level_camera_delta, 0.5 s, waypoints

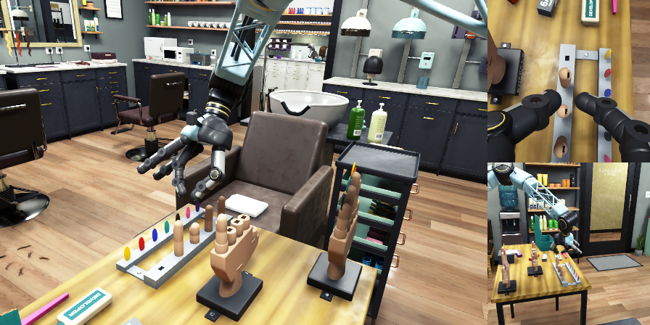R -105 330 655, -27 82 -51, -88 1 48, 15, tips 0 -20 176, 30 125 157, 0 17 178, -30 125 157. Base. Camera 493, 2 37 93, 100 -5 0

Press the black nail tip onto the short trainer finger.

R460570580501498502501t500500500i500500500m500500500r500500500 B500500500
